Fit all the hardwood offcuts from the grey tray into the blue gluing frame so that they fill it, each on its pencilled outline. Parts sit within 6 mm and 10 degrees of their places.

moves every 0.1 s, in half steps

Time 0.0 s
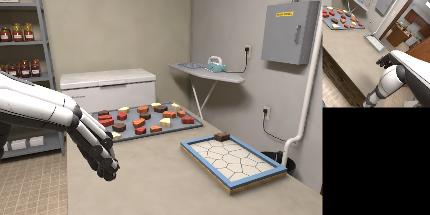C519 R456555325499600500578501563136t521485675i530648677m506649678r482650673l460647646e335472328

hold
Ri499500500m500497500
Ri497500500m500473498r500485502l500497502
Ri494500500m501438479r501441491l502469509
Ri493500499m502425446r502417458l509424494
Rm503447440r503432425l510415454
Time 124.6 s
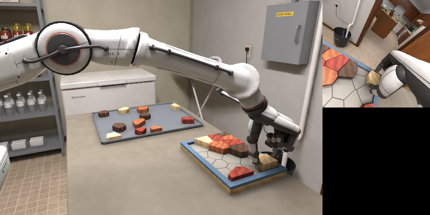C519 R579598412501600500595500532030t522531676i522601678m509563592r486560582l469559575e451508373

R503508496
R504504498
hold
R499498498
hold
hold
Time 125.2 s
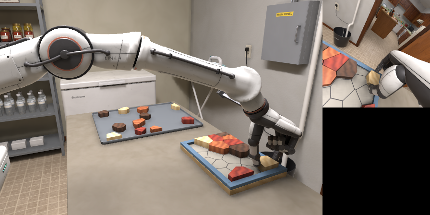C519 R580599412501600500595499532030t522531676i522601678m509563592r486560582l469559575e452510373

hold
Rt500503500i500497499
Rt500501500i500499500
Rt500499500i500501500
Rt500499500i500502500
Rt500498500i500502500
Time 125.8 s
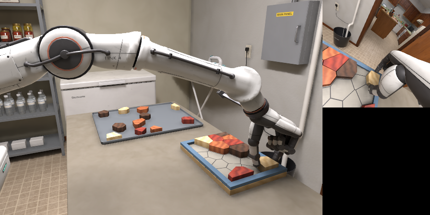C519 R580599412501600500595499532033t521529677i522603678m509563592r486560582l469559575e452510373

Ri500502500
hold
Ri500502500m500499506r500498504l501498503
Ri500501500m500500508r500496505l501497504
Rm500500509r500498508l500499503
Rm500499507r500500506l500499502
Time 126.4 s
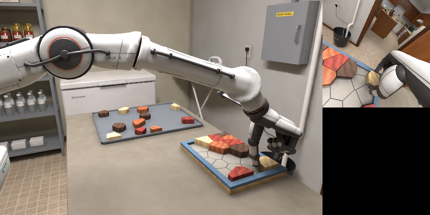C519 R580599412501600500595499532035t521528677i522605678m509563600r486556587l470556578e452510373

Ri500499500r500501505l500500502
Rm500500503r500500503l500500502
R497494499r500500502l500500502
R497488499l501500502
R497480499r500500501l501500502
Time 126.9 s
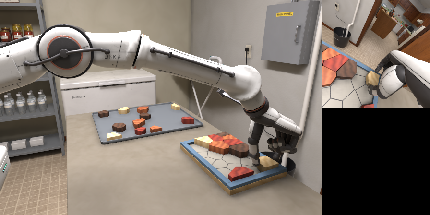C519 R580598412501600500595499532034t521528677i522605678m509562605r486557593l470556582e451510373

R497474499l500500502
R489474504500496500500t500501500i500499500l500499502
R474478510500490500500t500504499i500495499m500500499r500500499l500500501
R452482520500482500500t500502500i500497500m499500500r499500500l501500501
R431486529498474501500i500498500
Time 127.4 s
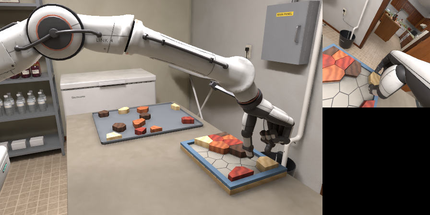C519 R573592415501600500591499541030t521530676i522602678m509562605r486557593l470556584e448501373

R416492537499468503500t500504500i500495499m500500498r500500498l501500498
R404494542501464502500t500499500i500499500m500500501r501500500l500500501
R398496543501462502500t500503500i500496500m500499500r500500499l500500499
R394498545501460502500t500501500i500501500m500500502r500500501l500500501
R394500547500460504500t500504500i500497500m500500499
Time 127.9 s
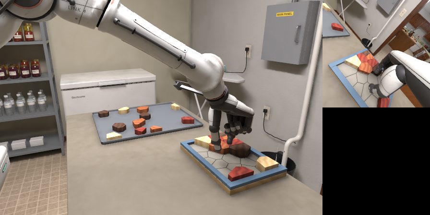C519 R550591425502600500574499567026t522533676i522599678m509561605r486557593l470556584e437482374

R395500546500460504500t499500500i499502500m500500501
R395500546500460504500i499501500m500500501
R395500546500460504500t500498500
R397500545502462504500t500499500
R395500546502462504500
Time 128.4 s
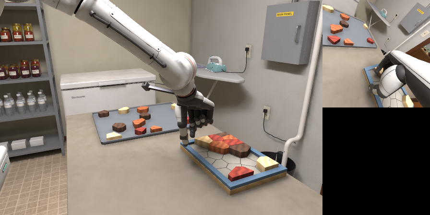C519 R519591439502600500542499591027t521532676i521600678m509561606r486557593l470556584e427472376

R394498545500460504500
R397498545500460504500
R397500545500460504500
R395500546500460504500
R397498545500460504500
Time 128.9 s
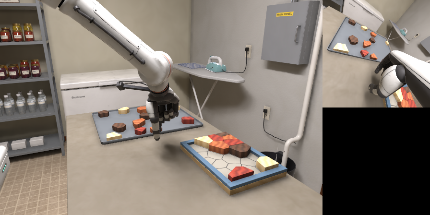C519 R491591452501600500507500600027t521532676i521600678m509561606r486557593l470556584e419467379

R394500545500460504500
R394502545500460504500
R397504545499462503500
R395508546499460503500
R395510546502460504500
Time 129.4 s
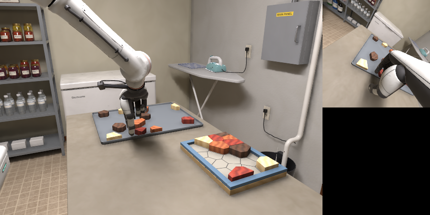C519 R463593464501600499470501595027t521532676i521600678m509561606r486557593l470556584e412464385

R404514542502464504500
R418516534499470503500
R437514526499476503500
R455510518502484504500
R477506508501490502500
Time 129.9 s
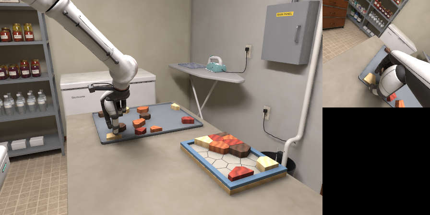C519 R446596472501600499450501586027t521532676i521600678m509561606r486557593l470556584e408466391

R489502501501496502500
hold
hold
hold
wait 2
R500498496
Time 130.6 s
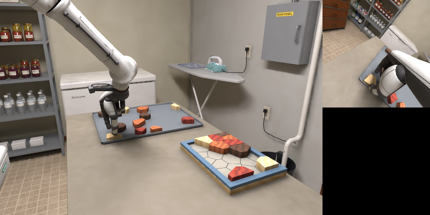C519 R445597472500600500448500586027t521532676i521600678m509561606r486557593l470556584e409466392

hold
hold
hold
R501502497
R501506497
R498514496
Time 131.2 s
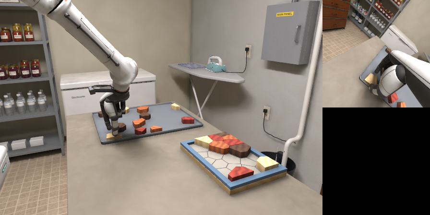C519 R445598472500600500448500586027t521532676i521600678m509561606r486557593l470556584e409467392

R498516496
R498514496
R501510497
R499506498
hold
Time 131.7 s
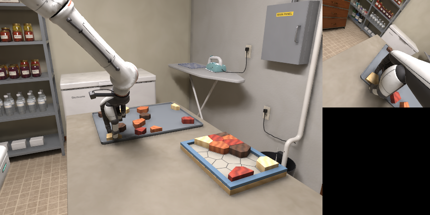C519 R445602472500600499448500586027t521532676i521600678m509561606r486557593l470556584e411468394

R494496506
R491496512
R486498517
R486498517
R491496512
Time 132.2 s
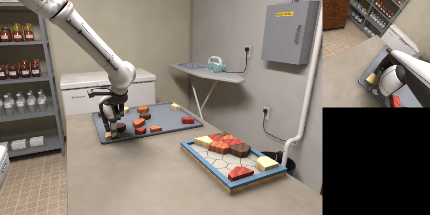C519 R442602476500600499448500586027t521532676i521600678m509561606r486557593l470556584e410469395

R494496506
R497498499
R500498496
hold
hold
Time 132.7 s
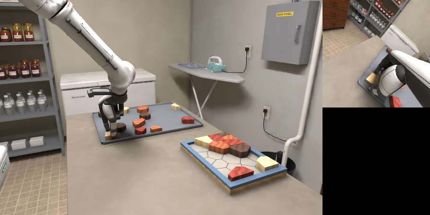C519 R442602476500600500448500586027t521532676i521600678m509561606r486557593l470556584e409469396

hold
R502500495500502500500
R503502494
R502504495
R499506498
hold
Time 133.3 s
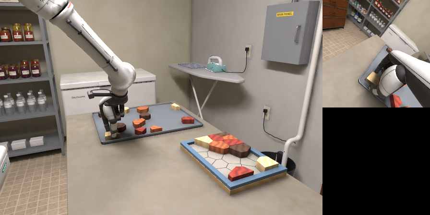C519 R443603476500600499449500586027t521532676i521600678m509561606r486557593l470556584e410469396

hold
Rt500502500i500498500
Rt500505500i500495500
hold
Rt500504500i500495500
Rt500502499i500497499m500500499
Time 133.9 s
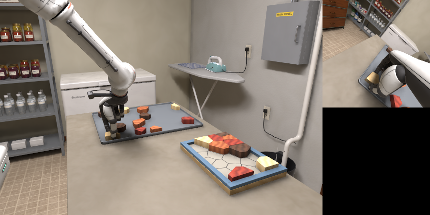C519 R443603476500600499449500586023t521535677i521598678m509561606r486557593l470556584e410469396

Rt501505499i501494499m500500496r500500496l501500497
Rm500499495
R500498496t500506499i500494499m500500495r500500496l501501496
Rm500500495r500500496l501501496
Rm500500495r500500496
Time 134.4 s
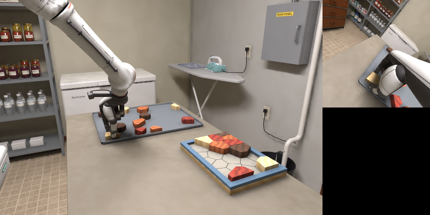C519 R443603476500600500449500586022t521536676i521597678m509561599r486557588l470557579e410469396

Rt501506499m500500496r500501496l500501497
Rm500501496r500501497l500501497
hold
Rm500501497r499502498l500501498
R499488498
